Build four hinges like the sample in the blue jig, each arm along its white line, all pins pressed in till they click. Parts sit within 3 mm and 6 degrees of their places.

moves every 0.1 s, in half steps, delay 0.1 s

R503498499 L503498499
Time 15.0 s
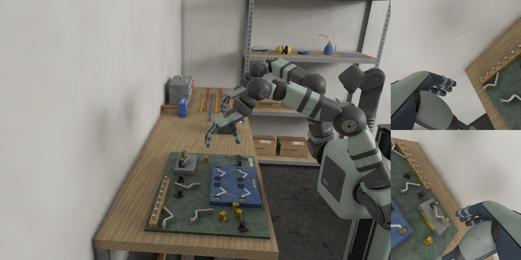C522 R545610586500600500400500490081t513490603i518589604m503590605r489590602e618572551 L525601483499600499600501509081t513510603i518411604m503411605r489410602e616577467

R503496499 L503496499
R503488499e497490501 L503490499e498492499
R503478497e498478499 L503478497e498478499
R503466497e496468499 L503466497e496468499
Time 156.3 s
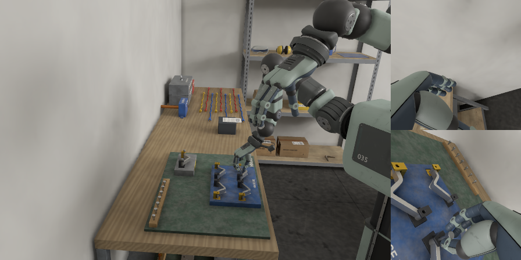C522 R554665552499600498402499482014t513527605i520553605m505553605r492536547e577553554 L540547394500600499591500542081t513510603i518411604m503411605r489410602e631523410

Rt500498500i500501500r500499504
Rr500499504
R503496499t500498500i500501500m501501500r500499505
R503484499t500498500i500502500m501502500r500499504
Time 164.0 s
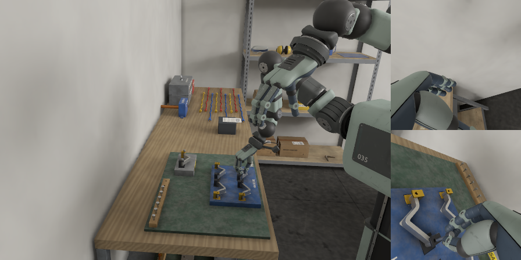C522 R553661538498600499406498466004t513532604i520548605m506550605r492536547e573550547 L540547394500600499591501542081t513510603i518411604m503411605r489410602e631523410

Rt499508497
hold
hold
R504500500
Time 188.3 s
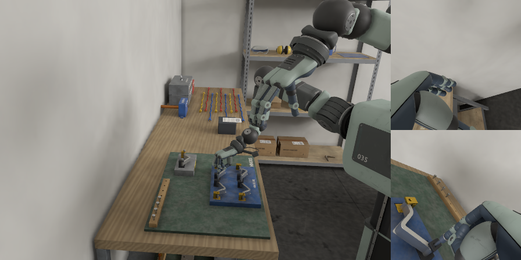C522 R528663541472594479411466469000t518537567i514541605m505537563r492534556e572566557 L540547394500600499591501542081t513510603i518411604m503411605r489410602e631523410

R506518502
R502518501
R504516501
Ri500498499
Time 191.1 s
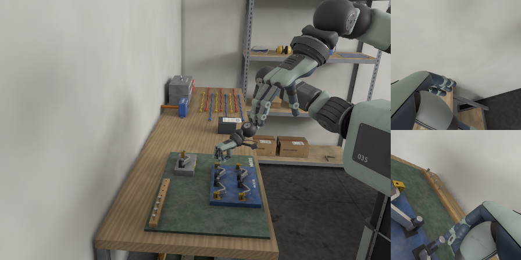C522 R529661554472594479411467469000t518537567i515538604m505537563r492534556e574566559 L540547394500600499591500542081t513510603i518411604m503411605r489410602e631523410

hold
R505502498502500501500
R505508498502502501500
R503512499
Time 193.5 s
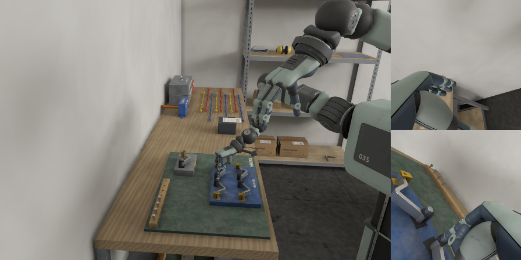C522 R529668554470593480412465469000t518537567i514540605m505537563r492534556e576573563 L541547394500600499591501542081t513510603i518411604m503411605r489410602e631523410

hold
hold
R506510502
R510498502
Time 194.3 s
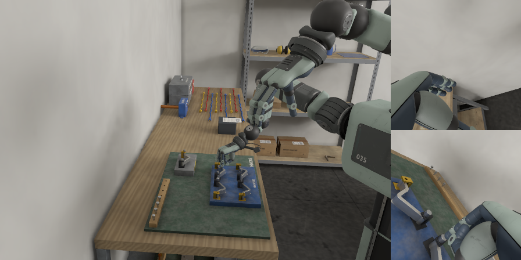C522 R534663554472594481411467469000t518537567i515539604m505537563r492534556e575568561 L539547394500600499591500542081t513510603i518411604m503411605r489410602e631523410

R585484492i500501500e534492524
R576490491i500501500e530496522
R556496494i500501500e521502517
R536500496i500501500
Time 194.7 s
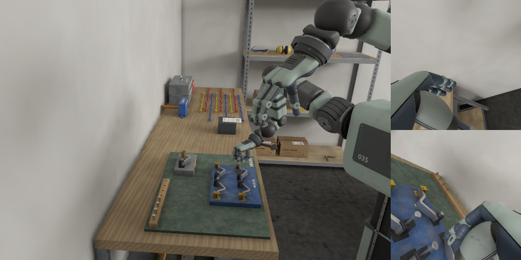C522 R551660553472594481411467469000t518537567i515538604m505537563r492534556e581565564 L540547394500600499591501542081t513510603i518411604m503411605r489410602e631523410

R519500496i500501500
Ri499500500
Ri499500500
Ri500501501
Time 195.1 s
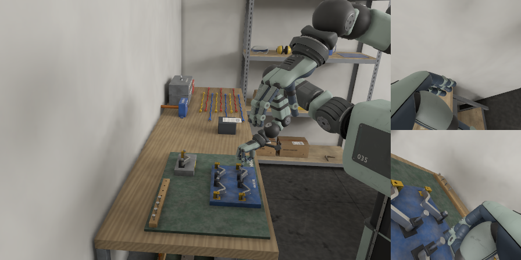C522 R554660552472594481411467469000t518537567i515538604m505537563r492534556e582566566 L540547394500600499591500542081t513510603i518411604m503411605r489410602e631523410

Ri500502501
R502506501
R501512503
R504512501498500499500
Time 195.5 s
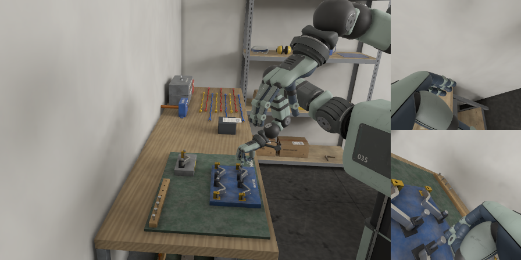C522 R554662553472594481411467469000t518537567i515540605m505537563r492534556e583567566 L540547394500600499591501542081t513510603i518411604m503411605r489410602e631523410

R504510500
R504510500
R507512498
R507514498
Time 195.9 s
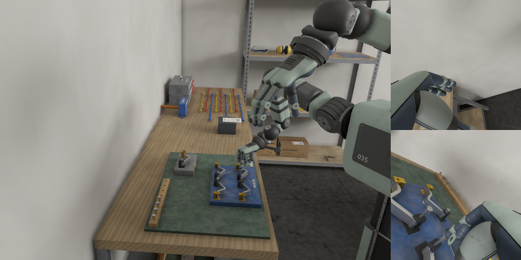C522 R554663553472594480411467469000t518537567i515541605m505537563r492534556e583569567 L540547394500600499591501542081t513510603i518411604m503411605r489410602e631523410

R506518500
R502516501i499499500
R504516501
R506516500
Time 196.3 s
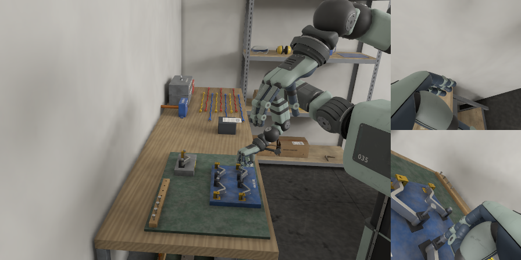C522 R554665552472594480411466469000t518537567i514541605m505537563r492534556e584571568 L540547394500600499591501542081t513510603i518411604m503411605r489410602e631523410

hold
Ri500497499
hold
hold
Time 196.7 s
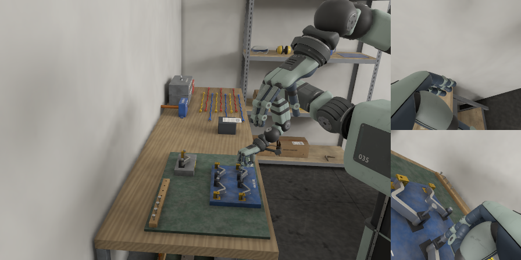C522 R554665552471594480411466470000t518537567i514542605m505537563r492534556e584571568 L540547394500600499591501542081t513510603i518411604m503411605r489410602e630523410

R504518501i500497499
R504524501
R506530502i500497499
R504528501
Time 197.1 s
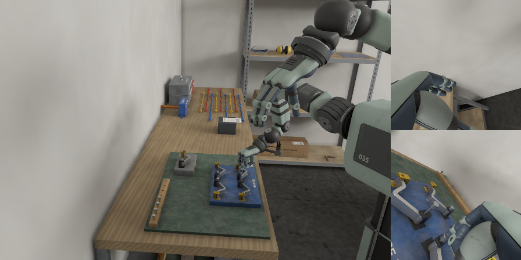C522 R554668553472594480411466470000t518537567i514541605m505537563r492534556e584573569 L540547394500600499591500542081t513510603i518411604m503411605r489410602e630523410

R506522502
R508526501
R506526502
hold
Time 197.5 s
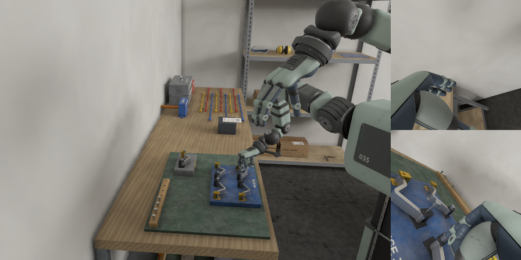C522 R554668552470593479411465470000t518537567i514541605m505537563r492534556e585574570 L541547393500600499591501542081t513510603i518411604m503411605r489410602e631523410

hold
R506512502
R506498500
R501476492
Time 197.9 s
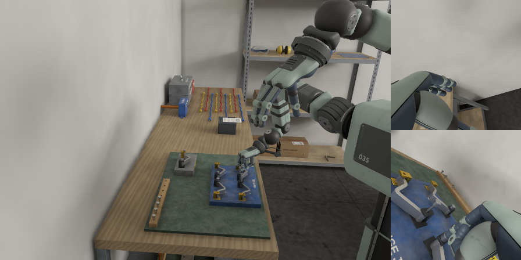C522 R554668553472594480411467469000t518537567i514541605m505537563r492534556e584573569 L540547394500600499591500542081t513510603i518411604m503411605r489410602e630523410

R500454477
R501456453i499500500
R500474438502502501500i500501500
R497490445
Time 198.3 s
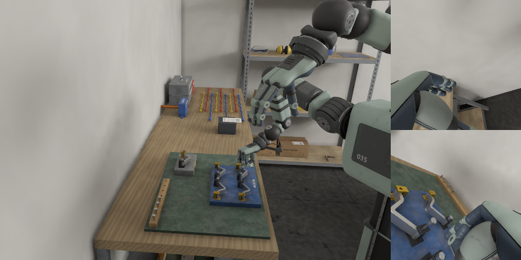C522 R554660544472594481410468470000t518537567i515539604m505537563r492534556e581565565 L540547394500600499591501542081t513510603i518411604m503411605r489410602e631523410

R496498464
R498502484
hold
hold
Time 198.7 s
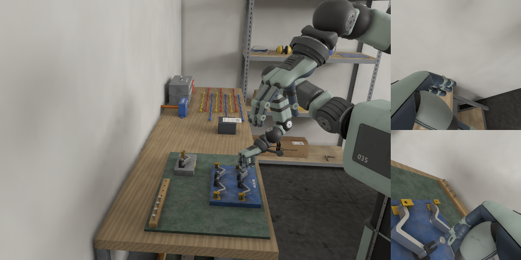C522 R553661539472594481410468470000t518537567i515538604m505537563r492534556e581565564 L540547394500600499591500542081t513510603i518411604m503411605r489410602e631523410

hold
hold
hold
R503506499
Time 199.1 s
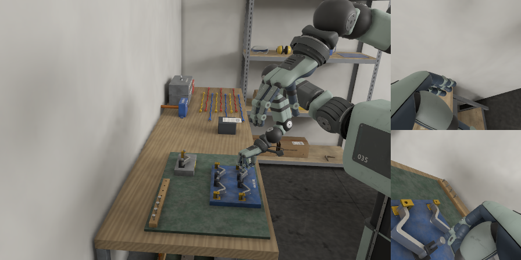C522 R553660539472594481410468470000t518537567i515538604m505537563r492534556e581565564 L540547394500600499591501542081t513510603i518411604m503411605r489410602e631523410

R502512501
R502512501
R504508500
R507508498
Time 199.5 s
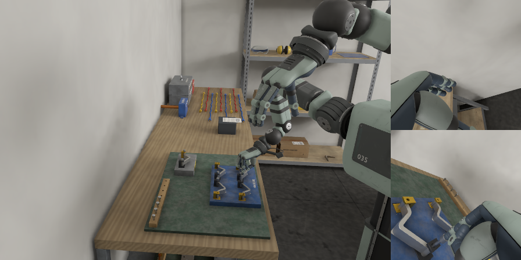C522 R553663539472594481410467470000t518537567i515538604m505537563r492534556e581567565 L540547394500600499591500542081t513510603i518411604m503411605r489410602e631523410

R507512498
R504514500500498500500
R504518501
R502518501i499502501
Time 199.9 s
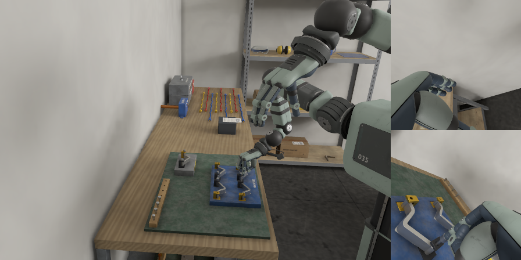C522 R553665539472594480411467469000t518537567i515538604m505537563r492534556e582569566 L540547394500600499591501542081t513510603i518411604m503411605r489410602e631523410

R504516501
hold
Ri500502501
hold
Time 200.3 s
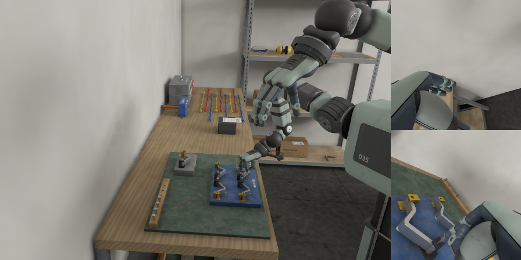C522 R553665539471594480411466470000t518537567i514541605m505537563r492534556e582571567 L541547394500600499591501542081t513510603i518411604m503411605r489410602e631523410

hold
R504520501
R504524501
R506530502i499500500
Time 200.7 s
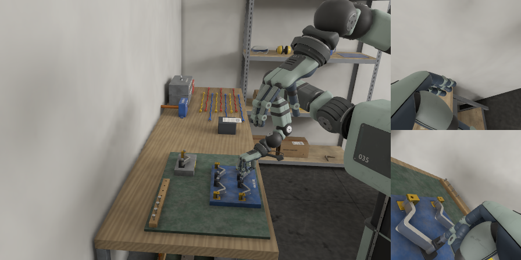C522 R553665539471593480411465470000t518537567i515541605m505537563r492534556e582571567 L541547394500600499591501542081t513510603i518411604m503411605r489410602e630523410

R506536502
R502534501
R504524501
R506526502
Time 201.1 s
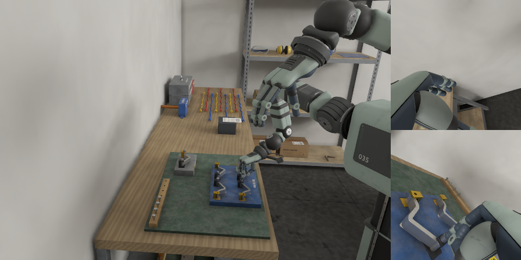C522 R553668539471593479411465470000t518537567i514540605m505537563r492534556e583573568 L540547394500600499591501542081t513510603i518411604m503411605r489410602e630523410

hold
hold
hold
R504512501501500496500
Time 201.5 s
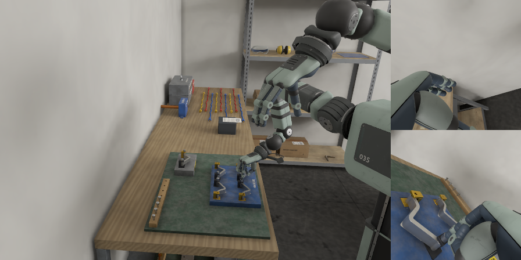C522 R553668539470593479411465470000t518537567i514541605m505537563r492534556e583574569 L541547394500600499591501542081t513510603i518411604m503411605r489410602e630523410

R504498501501500498500
R501484498500500500500
R503474497499500502500i500499499
R505478498i500499500
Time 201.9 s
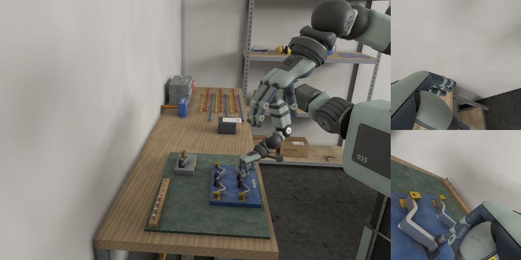C522 R553666539471593479411465470000t518537567i514541605m505537563r492534556e583572568 L539547394500600499591500542081t513510603i518411604m503411605r489410602e630523410

R507488498
R505496498e509496505
Re507498505
hold
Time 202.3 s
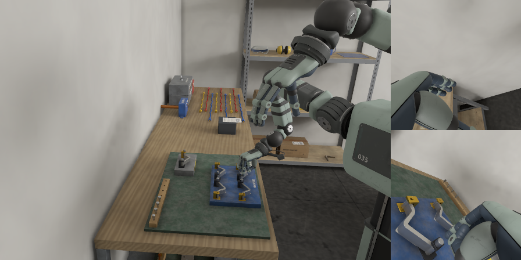C522 R554664539470593479411465470000t518537567i514540605m505537563r492534556e583570567 L540547394500600499591501542081t513510603i518411604m503411605r489410602e631523410

hold
hold
hold
hold
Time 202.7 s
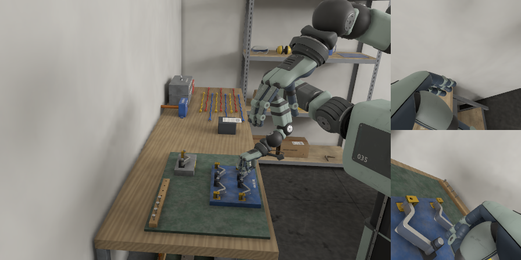C522 R554664539470593479411465470000t518537567i514540605m505537563r492534556e583570567 L540547394500600499591500542081t513510603i518411604m503411605r489410602e631523410

R503498497
hold
hold
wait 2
Rt500500502i500503501
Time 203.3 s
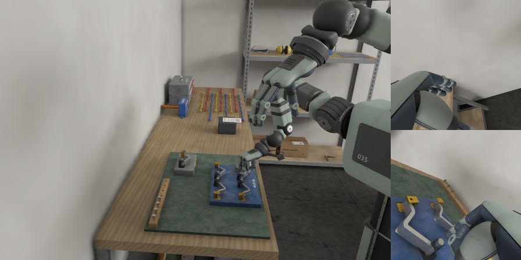C522 R554664539470593479411465470000t518537567i514540605m505537563r492534556e583570567 L540547394500600499591500542081t513510603i518411604m503411605r489410602e631523410

Rt499498515i499514503m500501509
Rt497484532i501532503m499510527
Rt496464534i503537501m499533539
Rt496456521i504531498m500550532
Rt498466506i505518497m501544516
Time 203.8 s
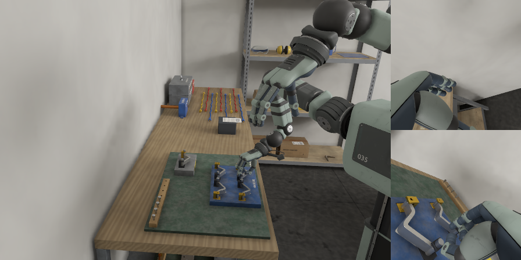C522 R554664539470593479411465470036t514516602i516574608m504554597r492534556e583570567 L540547394500600499591500542081t513510603i518411604m503411605r489410602e631523410

Rt499483499i504511497m502521503
Ri502508498m501509499
Rt500497499
hold
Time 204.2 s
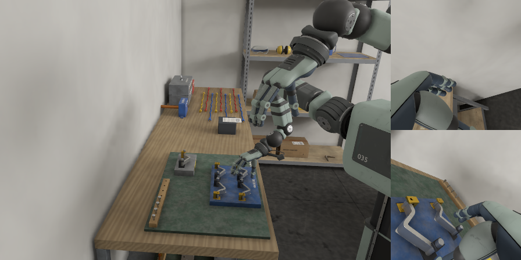C522 R554664539470593479411465470081t513491604i520586605m505587606r492534556e583570567 L540547394500600499591500542081t513510603i518411604m503411605r489410602e631523410

hold
hold
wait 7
R491494495t500506501i500497501m500498500
R474488490503500499500t500510501i500493501m500495500
